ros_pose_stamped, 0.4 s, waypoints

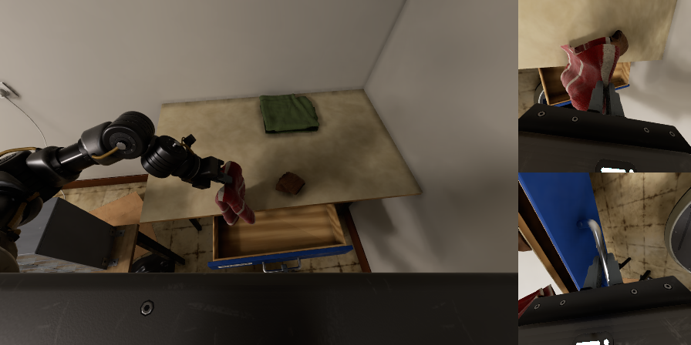R 236 -98 728, 71 8 -70, -70 -8 -71, 12. L 440 99 1069, 18 -54 -82, -11 -84 53, 8. Base. Head 0 58. Camera 121 1 1626, 53 0 -85, 0 -100 0
right_pose: {position: {x: 0.2362, y: -0.0977, z: 0.7285}, orientation: {x: -0.689, y: 0.613, z: -0.258, w: 0.289}}
right_gripper: {position: 0.0116}
left_pose: {position: {x: 0.4403, y: 0.0988, z: 1.0690}, orientation: {x: 0.953, y: -0.027, z: 0.105, w: 0.282}}
left_gripper: {position: 0.0077}
base: {forward: 0.0000, left: 0.0000, turn_left: 0.000}
head: {pan: -0.001, tilt: 1.014}

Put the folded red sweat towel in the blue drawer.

right_pose: {position: {x: 0.2222, y: -0.0998, z: 0.7284}, orientation: {x: -0.689, y: 0.615, z: -0.255, w: 0.286}}
right_gripper: {position: 0.0000}
left_pose: {position: {x: 0.4389, y: 0.0982, z: 1.0700}, orientation: {x: 0.953, y: -0.029, z: 0.106, w: 0.282}}
left_gripper: {position: 0.0042}
base: {forward: 0.0002, left: 0.0000, turn_left: 0.000}
head: {pan: 0.001, tilt: 1.013}
